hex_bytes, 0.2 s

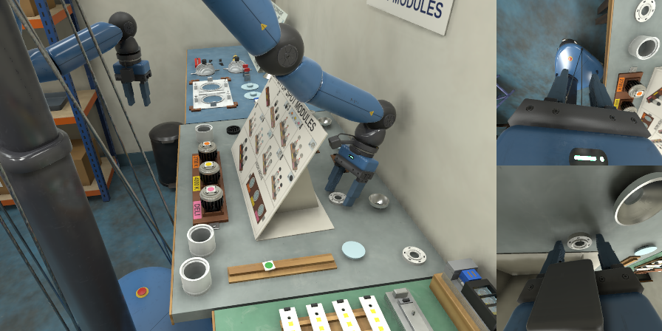R 217 587 730, -38 91 -20, 46 0 -89, 62. L -359 435 1034, -1 100 0, 99 1 -15, 41. Base. Camera 605, -2 56 83, 100 4 0

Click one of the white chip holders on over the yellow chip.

7FE80480B80080080098196C9778FC8008008008FE800800800
